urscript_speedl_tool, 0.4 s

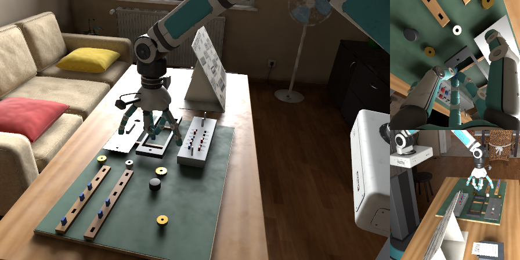R -98 484 758, 0 100 0, 25 0 97, 4, tips 0 -9 146, 89 -29 145, 6 8 147, -7 9 146, -89 -29 145. Base. Camera 591, 3 53 85, 100 -5 0

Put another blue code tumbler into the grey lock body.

speedl(in_tool([-0.119, 0.149, 0.000, 0.00, 0.00, 1.95]), a=5)
rq_move(255)
set_thumb([0.000, 0.000, 0.000])
set_index([0.000, 0.000, 0.000])
set_middle([0.000, 0.000, 0.000])
set_ring([0.000, 0.000, 0.000])
set_little([0.000, 0.000, 0.000])
set_base([0.000, 0.000, 0.000])
